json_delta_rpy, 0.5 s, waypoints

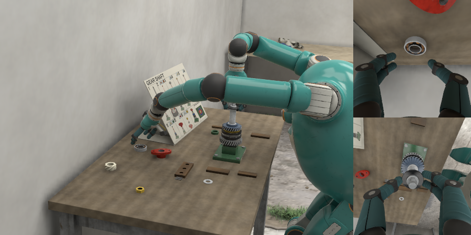R 383 3 210, 1 -1 -100, -97 -26 -1, 39, tips 0 -28 146, 12 28 147, -12 28 147. L 739 90 53, 50 -31 -81, 37 92 -12, 66, tips 0 42 145, 12 -41 147, -12 -41 146. Camera 60 1807 766, 28 -91 -32, -95 -30 3

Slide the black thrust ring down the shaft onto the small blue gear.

{"right": {"position": {"x": 0.1, "y": 0.2, "z": -59.6}, "rotation": {"roll": 0.1, "pitch": 0.0, "yaw": 0.0}, "grip": 0.19, "thumb": {"thumb_x": 0.0, "thumb_y": 5.9, "thumb_z": -1.9}, "index": {"index_x": 0.0, "index_y": -5.4, "index_z": -0.9}, "middle": {"middle_x": 0.0, "middle_y": -5.0, "middle_z": -0.9}}, "left": {"position": {"x": 0.1, "y": 0.0, "z": 0.0}, "thumb": {"thumb_x": 0.0, "thumb_y": 0.6, "thumb_z": 0.0}, "index": {"index_x": 0.0, "index_y": -0.4, "index_z": 0.0}, "middle": {"middle_x": 0.0, "middle_y": -0.4, "middle_z": 0.0}}}
